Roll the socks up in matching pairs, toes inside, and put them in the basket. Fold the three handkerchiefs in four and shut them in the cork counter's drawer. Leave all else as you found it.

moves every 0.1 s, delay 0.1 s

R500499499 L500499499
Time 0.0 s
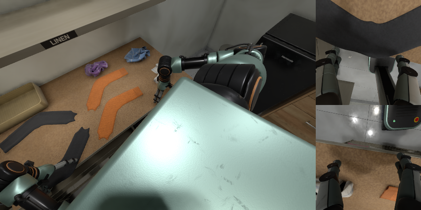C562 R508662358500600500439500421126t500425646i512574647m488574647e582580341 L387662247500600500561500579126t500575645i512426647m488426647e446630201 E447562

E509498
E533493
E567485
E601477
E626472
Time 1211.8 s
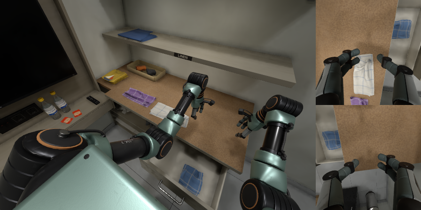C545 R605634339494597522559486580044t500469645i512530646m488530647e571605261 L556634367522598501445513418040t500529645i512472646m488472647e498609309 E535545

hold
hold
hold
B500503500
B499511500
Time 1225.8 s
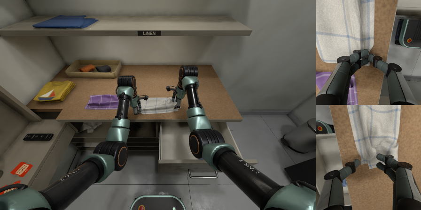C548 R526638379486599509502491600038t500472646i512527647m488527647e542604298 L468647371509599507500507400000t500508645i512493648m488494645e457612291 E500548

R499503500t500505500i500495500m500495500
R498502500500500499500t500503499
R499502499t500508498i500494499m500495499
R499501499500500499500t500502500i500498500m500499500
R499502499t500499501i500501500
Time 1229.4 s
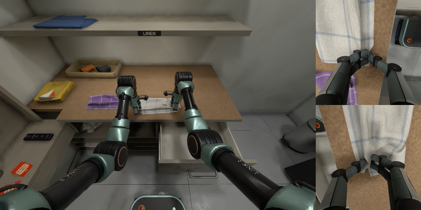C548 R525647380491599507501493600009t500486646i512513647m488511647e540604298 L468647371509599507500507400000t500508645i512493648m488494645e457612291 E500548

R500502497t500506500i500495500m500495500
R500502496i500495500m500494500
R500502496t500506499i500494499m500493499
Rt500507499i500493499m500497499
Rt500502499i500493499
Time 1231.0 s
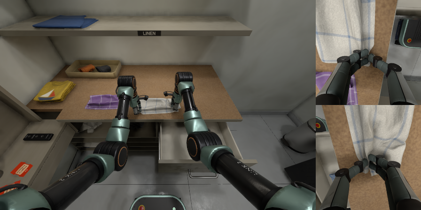C548 R525647379491599507501493600000t500491646i512507647m488507648e540606297 L468647371509599507500507400000t500508645i512493648m488494645e457612291 E500548

hold
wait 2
R500497499 L500497499
R500491499e500490502 L500490499e500491502
R500481499e500481502 L500481499e500482502
R500474499e500475502 L500474499e500476502
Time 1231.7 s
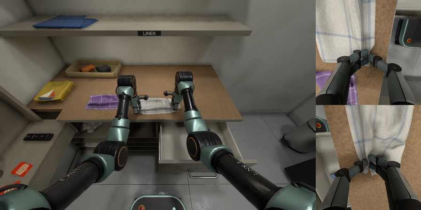C548 R525646378491599507501493600000t500491646i512507647m488507648e539604296 L468646371509599507500507400000t500508645i512493648m488494645e457611291 E500548

R500472498e500475503 L500472498e500475503
R500474499e500476502 L500474499e500476503
R500478499e500476502 L500478499e499477502
R500484499e501477501 L500485499e499478500
hold
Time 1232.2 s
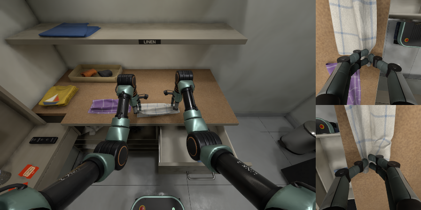C548 R525645378491599507501493600000t500491646i512507647m488507648e539605297 L468645371509599507500507400000t500508645i512493648m488494645e457612291 E500548

hold
L500500499
hold
hold
R500493495502500503500 L500493496502499497500
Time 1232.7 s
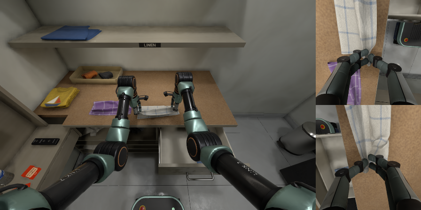C548 R525647378491599507501493600000t500491646i512507647m488507648e539606296 L468647371509599507500507400000t500508645i512493648m488494645e457612290 E500548

R501488491504500507500 L499488494504499493500
R501486488505501509500 L499486493505499491500
R501486488505501509500 L499485493505499491500
R501487489504501508500 L499486493504499491500
R501487490504501509500 L499487494504499491500
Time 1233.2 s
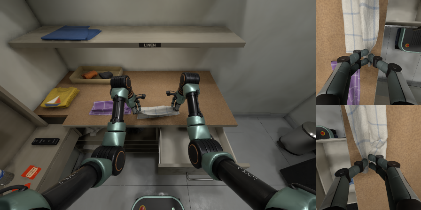C548 R525642375480597514503487599000t500491646i512507647m488507648e541612291 L468642369520597514503513401000t500508645i512493648m488494645e454616288 E500548

R501487490504501509500 L499487494504499491500
R500487489504501509500 L499486494505499491500
R500486490504501507500 L499485493504499493500
R501484490504501506500 L499485493504498494500
R501484489504501505500 L500484494504498495500
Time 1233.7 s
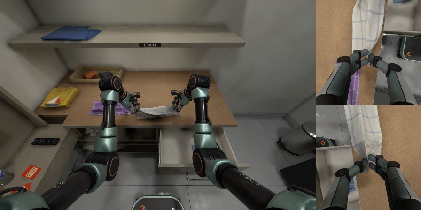C548 R525635370466592522508480598000t500491646i512507647m488507648e545617286 L468635366534592521507520402000t500508645i512492648m488494645e448620284 E500548

R501484489503502505500 L500484494503499495500
R500484490503502505500 L500484493503499495500
R500484490503501505500 L499484493503498495500
R500484490503501504500 L499484493504498495500
R501484489504502505500 L500484494504499495500
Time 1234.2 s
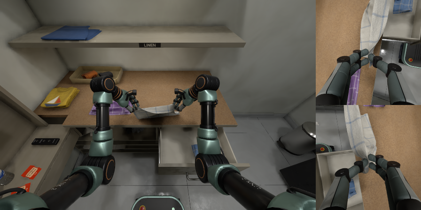C548 R525626365458586529513474596000t500491646i512507647m488507648e548621282 L468626363542586529513526404000t500508645i512492648m488495645e443622281 E500548

R501484490504502505500 L500485494503499496500
R501485489503501505500 L500485493503498496500
R500489487503501504500 L500489489503498496500
R500494484502501504500 L500493485503499495500m500516492
R500496482502501504500 L499496482502499496500
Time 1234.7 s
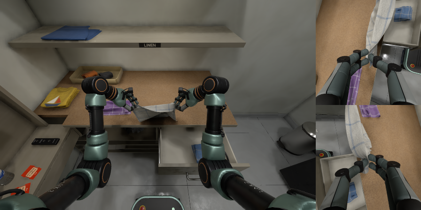C548 R525620360453581535517470594000t500491646i512507647m488507648e550623278 L468620360547581535517530406000t500508645i512492648m488495645e440623279 E500548

R500496482502501504500 L499496482502499496500i500524487
R501497482502501504500 L500496482502499496500
R501497483502501504500 L500497482502499496500
R501496483502501503500 L500497483502499497500
R500496483502502503500 L500497484502499497500
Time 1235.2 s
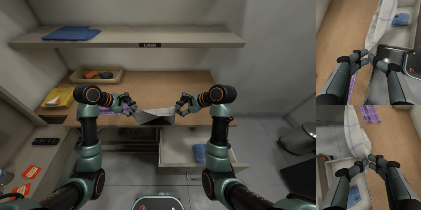C548 R525618352448576539521468592000t500491646i512507647m488507648e553628271 L468618352552576539522532408000t500508645i512492648m488495645e435628271 E500548

R500498489501501502500 L500497489
hold
hold
hold
hold
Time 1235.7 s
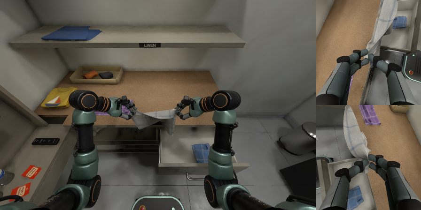C548 R525618348447574541524467591000t500491646i512507647m488507648e554629267 L468617348554574540523533409000t500508645i512492648m488495645e433629267 E500548

R500498498
L499498498
hold
hold
hold
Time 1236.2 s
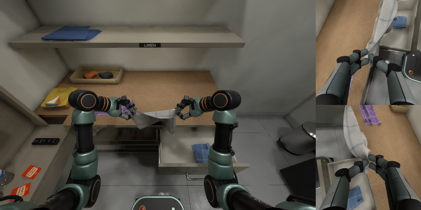C548 R525617347447574541524467591000t500491646i512507647m488507648e554629267 L467617348554574540523533408000t500508645i512492648m488495645e433629267 E500548

hold
hold
hold
hold
hold
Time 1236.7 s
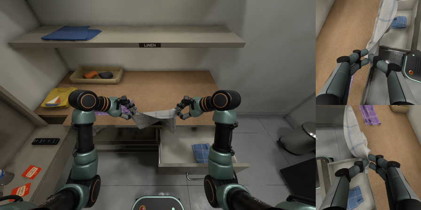C548 R525617347447574541524467591000t500491646i512507647m488507648e554629267 L467617348554574540523533408000t500508645i512492648m488495645e433629267 E500548

hold
hold
hold
hold
hold
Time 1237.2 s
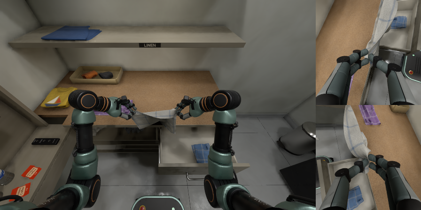C548 R525617347447574541524467591000t500491646i512507647m488507648e554629267 L467617348554574540523533408000t500508645i512492648m488495645e433629267 E500548

hold
hold
hold
hold
hold
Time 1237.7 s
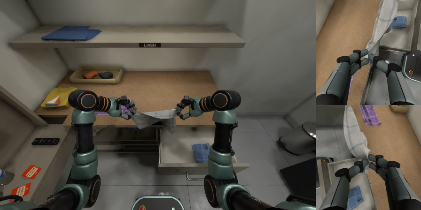C548 R525617347447574541524467591000t500491646i512507647m488507648e554629267 L467617348554574540523533408000t500508645i512492648m488495645e433629267 E500548

hold
hold
E500504
E500513
E500519
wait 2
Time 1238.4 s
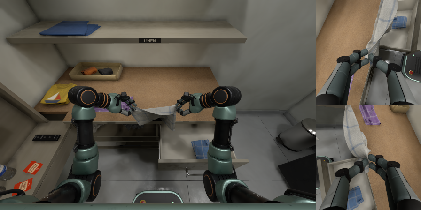C550 R525617348447574541524467591000t500491646i512507647m488507648e554629267 L467617348554574540523533408000t500508645i512492648m488495645e433628268 E500550

hold
hold
hold
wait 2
R500496495500500502500 L500496494500499498500
R501493490500500504500 L500493490500499497500
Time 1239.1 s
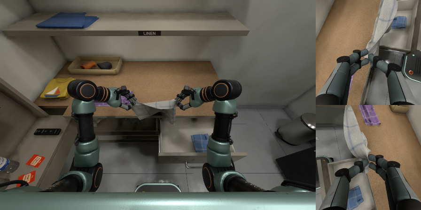C552 R525616348447574541524467591000t500491646i512507647m488507648e554628267 L467616348554574540523533408000t500508645i512492648m488495645e433628268 E500552

R501492487500500504500 L499491488501500496500
R501491487500500504500 L500491488500501496500t500480488i500518490
R500491488500500504500 L500492488500500496500
R500492489500500504500 L500492488500500496500
R501492489500500504500 L500491488500500496500
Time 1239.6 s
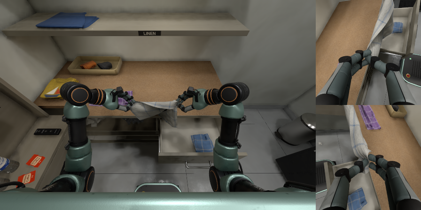C552 R525612342442570541526469591000t500491646i512507647m488507648e560629265 L467612343559570541526531409000t500501642i512499645m488497644e426628265 E500552

R501492488500500504500 L499491488500500496500
R501492488500500505500 L499491488500500495500
R500492488500500505500 L500492488500501496500
R500491488500500504500 L500492488500501496500
R501492489500500504500 L500492489500500496500
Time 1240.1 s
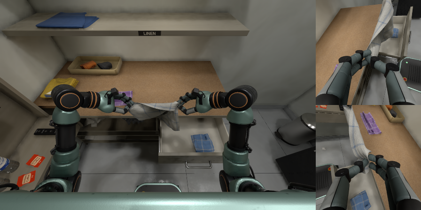C552 R525608336436565541529471591000t500491646i512507647m488507648e570629261 L467607336564565540528529408000t500500642i512499645m488497644e413626260 E500552

R501495493 L499495493
L500498497
R500499499
hold
R500499499 L500499499
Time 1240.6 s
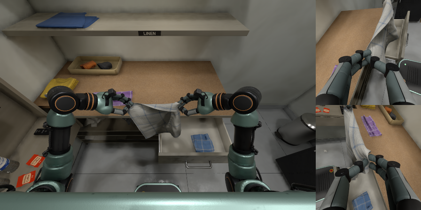C552 R525607335435564541530472591000t500491646i512507647m488507648e574629260 L467606335565564540529528409000t500500642i512499645m488497644e410626259 E500552

hold
hold
hold
hold
hold
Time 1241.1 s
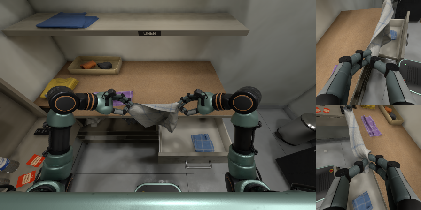C552 R525606335435564541530472591000t500491646i512507647m488507648e574629260 L467606335565564540529528409000t500500642i512499645m488497644e410626259 E500552

hold
hold
hold
hold
hold
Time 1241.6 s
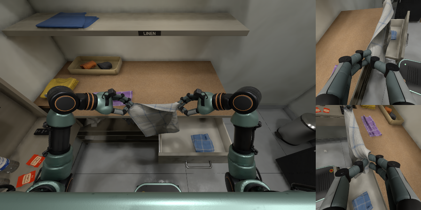C552 R525606335435564541530472591000t500491646i512507647m488507648e574629260 L467606335565564540529528409000t500500642i512499645m488497644e410626259 E500552

hold
hold
hold
hold
hold
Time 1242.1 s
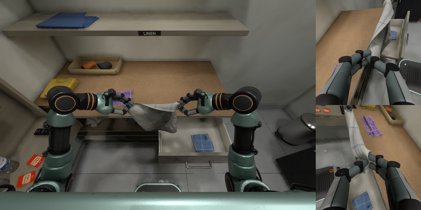C552 R525606335435564541530472591000t500491646i512507647m488507648e574629260 L467606335565564540529528409000t500500642i512499645m488497644e410626259 E500552

hold
hold
hold
hold
hold
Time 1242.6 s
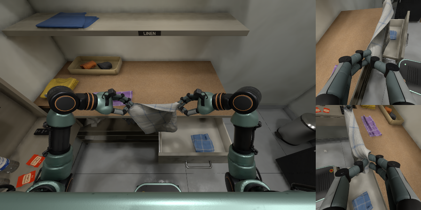C552 R525606335435564541530472591000t500491646i512507647m488507648e574629260 L467606335565564540529528409000t500500642i512499645m488497644e410626259 E500552

hold
hold
hold
hold
hold
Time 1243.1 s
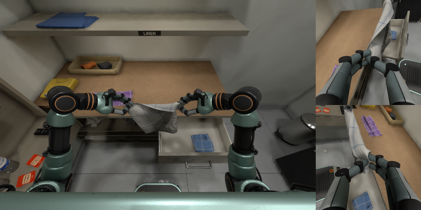C552 R525606335435564541530472591000t500491646i512507647m488507648e574629260 L467606335565564540529528409000t500500642i512499645m488497644e410626259 E500552

hold
hold
hold
hold
hold
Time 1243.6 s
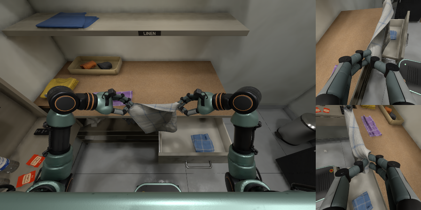C552 R525606335435564541530472591000t500491646i512507647m488507648e574629260 L467606335565564540529528409000t500500642i512499645m488497644e410626259 E500552

hold
hold
hold
hold
hold
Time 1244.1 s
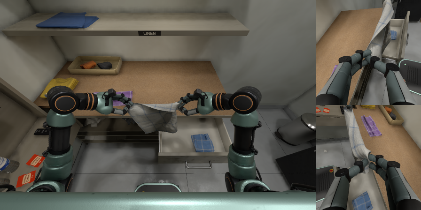C552 R525606335435564541530472591000t500491646i512507647m488507648e574629260 L467606335565564540529528409000t500500642i512499645m488497644e410626259 E500552

hold
hold
hold
hold
R500502503500500499500 L500500502
R500506506 L500500506
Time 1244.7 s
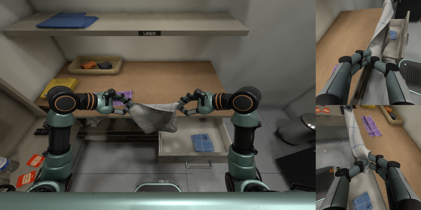C552 R525607335435564541529472591000t500491646i512507647m488507648e573629260 L467606335565564540529528409000t500500642i512499645m488497644e410626259 E500552

R499507508500500499500 L500501509
R500508509500500499500 L501501509
R500507508501500498500 L501500508
R500507508 L500501508
R500506508500500499500 L500501508
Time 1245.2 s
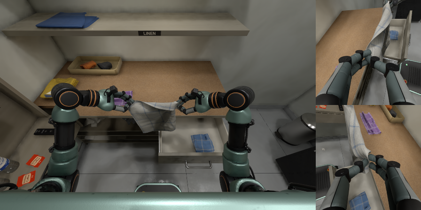C552 R525611339436565541529471591000t500491646i512507647m488507648e569630261 L467607340565564540529528408000t500500642i512499645m488497644e414626262 E500552

R500507508500500498500 L500501508
R500507508 L500500508
R500507508 L500501508
R500507509500500499500 L500501508
R500506508500500498500 L501500508
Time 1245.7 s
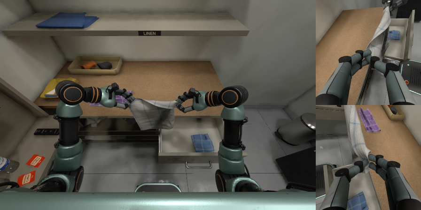C552 R525615344438567541528470591000t500491646i512507647m488507648e566630262 L467608344566564540529528408000t500500642i512499645m488497644e417626265 E500552

R500506508 L501500508
R500507508 L500501509
R500506509501500499500 L500502509
R500504509501501498500 L500503510
R500503509 L500504511501499501500
